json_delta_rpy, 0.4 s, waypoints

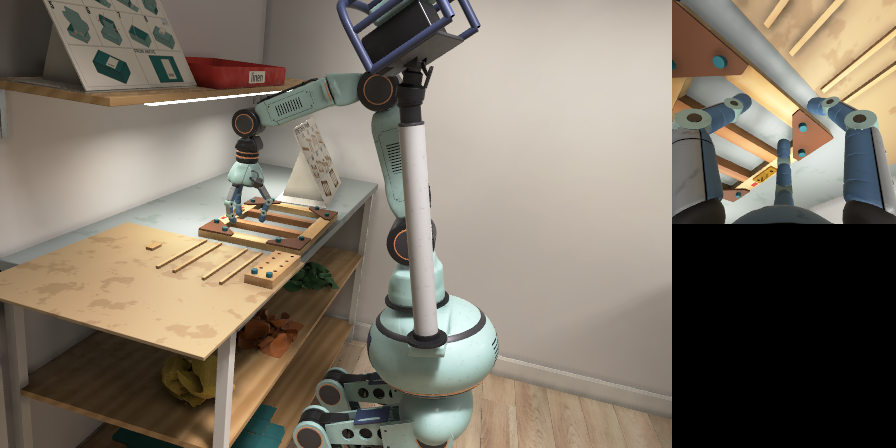R 432 20 86, 0 0 -100, 97 23 0, 69, tips 0 -49 147, 34 19 147, -34 20 147. Base. Camera -142 1296 534, 23 -92 -31, -95 -27 12

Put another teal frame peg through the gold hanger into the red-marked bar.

{"arm": {"position": {"x": -53.1, "y": 85.9, "z": 7.4}, "rotation": {"roll": 0.2, "pitch": 0.2, "yaw": 5.9}, "grip": 0.23, "thumb": {"thumb_x": 0.0, "thumb_y": 19.2, "thumb_z": 0.1}, "index": {"index_x": -16.7, "index_y": -9.7, "index_z": 0.0}, "middle": {"middle_x": 17.7, "middle_y": -9.7, "middle_z": 0.0}}, "base": {"forward": 0.0, "left": 0.1, "turn_left": 0.0}}
